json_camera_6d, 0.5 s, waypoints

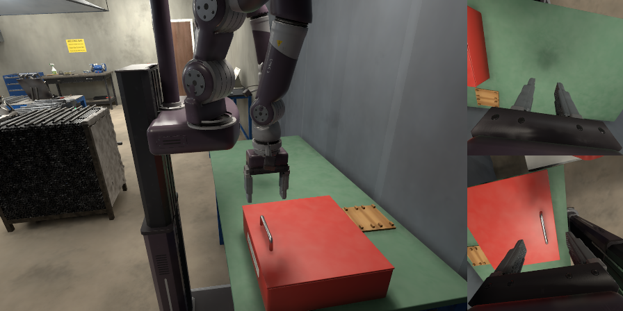R 85 102 686, 3 92 40, -99 9 -12, 80. L 139 -143 1129, 3 91 40, -11 -40 91, 40. Base. Camera 631, -4 -92 -40
{"right": {"position": [0.085, 0.102, 0.686], "rotation": [0.141, 0.390, -0.910, -0.989, 0.087, -0.116], "gripper": 0.080}, "left": {"position": [0.139, -0.143, 1.129], "rotation": [-0.993, 0.069, -0.092, -0.112, -0.400, 0.910], "gripper": 0.040}, "base": [0.000, 0.000, 0.000]}

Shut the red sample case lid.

{"right": {"position": [0.077, 0.101, 0.685], "rotation": [0.140, 0.390, -0.910, -0.989, 0.093, -0.113], "gripper": 0.080}, "left": {"position": [0.131, -0.144, 1.128], "rotation": [-0.993, 0.076, -0.088, -0.112, -0.400, 0.910], "gripper": 0.040}, "base": [-0.123, 0.000, -0.002]}
